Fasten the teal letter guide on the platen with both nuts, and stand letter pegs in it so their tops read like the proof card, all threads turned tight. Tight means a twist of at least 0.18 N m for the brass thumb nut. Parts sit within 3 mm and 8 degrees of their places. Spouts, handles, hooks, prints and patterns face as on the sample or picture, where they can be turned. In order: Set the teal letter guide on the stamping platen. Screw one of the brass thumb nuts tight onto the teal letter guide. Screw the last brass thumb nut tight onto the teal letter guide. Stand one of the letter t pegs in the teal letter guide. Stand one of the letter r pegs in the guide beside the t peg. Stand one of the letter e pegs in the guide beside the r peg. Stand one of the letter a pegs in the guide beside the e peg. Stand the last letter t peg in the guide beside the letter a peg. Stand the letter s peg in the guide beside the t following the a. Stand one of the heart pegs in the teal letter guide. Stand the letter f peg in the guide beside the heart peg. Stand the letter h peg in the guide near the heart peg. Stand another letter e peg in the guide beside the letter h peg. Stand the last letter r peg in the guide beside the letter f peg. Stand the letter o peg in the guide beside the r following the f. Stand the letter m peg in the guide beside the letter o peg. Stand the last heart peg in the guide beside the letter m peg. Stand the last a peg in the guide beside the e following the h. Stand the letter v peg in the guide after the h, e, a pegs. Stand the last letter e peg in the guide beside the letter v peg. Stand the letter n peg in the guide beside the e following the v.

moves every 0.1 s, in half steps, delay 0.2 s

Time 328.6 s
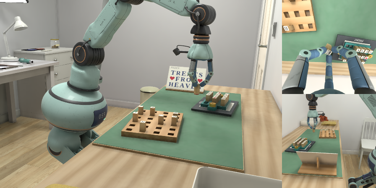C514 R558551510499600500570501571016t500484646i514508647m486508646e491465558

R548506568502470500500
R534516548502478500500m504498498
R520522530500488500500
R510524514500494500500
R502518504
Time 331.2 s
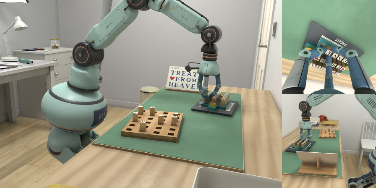C514 R573569532501600502543498590016t500484646i514508646m486508646e501471563

Rt500497500i502502500m497502500
Ri502502500
Rt500499500
R502494500
R502486500
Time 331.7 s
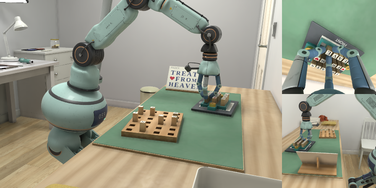C514 R573569532501600502543498590021t500481646i516509647m483509646e501471563

R498472498t500499500
R496456496500502500500t500499501i501501500
R486454484500508500500
R472470466500518500500t500499501
R456484446500528500500
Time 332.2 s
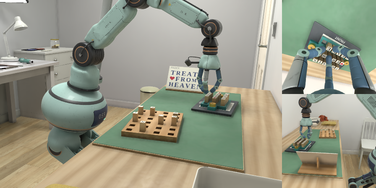C514 R572561531501600502544498590023t500480646i517510647m483510646e499469564

R440494428500536502500
R430500420500542502500
R428500416500544502500
R428500414500544502500
R428502412498544502500
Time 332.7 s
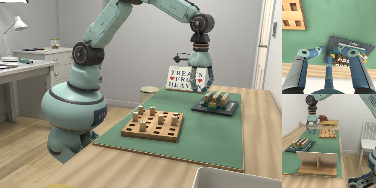C514 R557558513501600502570498571024t500480647i518510647m483510646e492465560

R428502414498544502500
R428500416500544502500
R428500414500544500500
R428500414498544500500
R426500414498544502500
